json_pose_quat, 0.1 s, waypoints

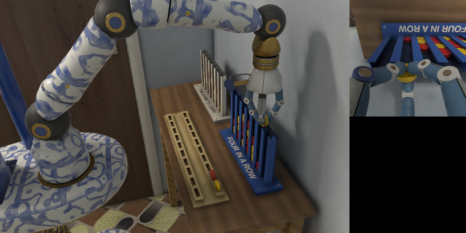R 606 -104 961, 1 0 -100, 50 87 0, 8, tips 0 -11 144, 9 3 144, -14 8 147. Base. Camera 287 -728 1425, 12 83 -54, 98 -20 -9
{"arm": {"position": [0.606, -0.104, 0.961], "rotation": [0.005, 0.258, 0.966, -0.001], "gripper": 0.008, "thumb": [0.000, -0.011, 0.144], "index": [0.009, 0.003, 0.144], "middle": [-0.014, 0.008, 0.147]}, "base": [0.000, 0.000, 0.000]}

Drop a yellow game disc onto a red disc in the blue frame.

{"arm": {"position": [0.606, -0.104, 0.959], "rotation": [0.003, 0.257, 0.967, 0.001], "gripper": 0.025, "thumb": [0.000, -0.022, 0.146], "index": [0.019, 0.009, 0.146], "middle": [-0.021, 0.012, 0.147]}, "base": [0.001, 0.000, 0.000]}
